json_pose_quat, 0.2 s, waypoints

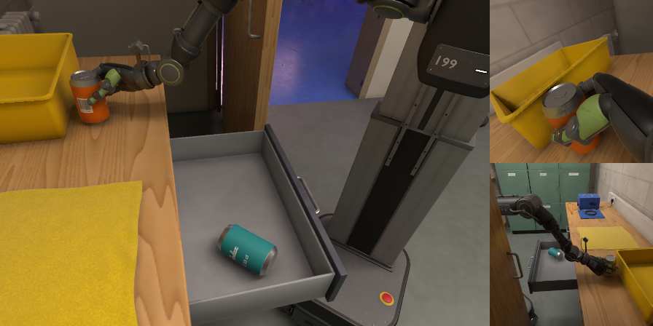R 395 -711 895, 84 -34 -43, -38 -93 0, 62, tips 16 7 114, 25 87 113, 6 83 114, -11 83 111, -28 82 98. Camera 790 -69 1284, -66 -35 -66, -52 85 7
{"arm": {"position": [0.395, -0.711, 0.895], "rotation": [0.101, 0.829, -0.162, 0.526], "gripper": 0.062, "thumb": [0.016, 0.007, 0.114], "index": [0.025, 0.087, 0.113], "middle": [0.006, 0.083, 0.114], "ring": [-0.011, 0.083, 0.111], "little": [-0.028, 0.082, 0.098]}}

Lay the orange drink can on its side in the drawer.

{"arm": {"position": [0.396, -0.711, 0.932], "gripper": 0.048, "thumb": [0.017, 0.016, 0.114], "index": [0.025, 0.084, 0.113], "middle": [0.006, 0.079, 0.114], "ring": [-0.011, 0.081, 0.111], "little": [-0.028, 0.083, 0.097]}}
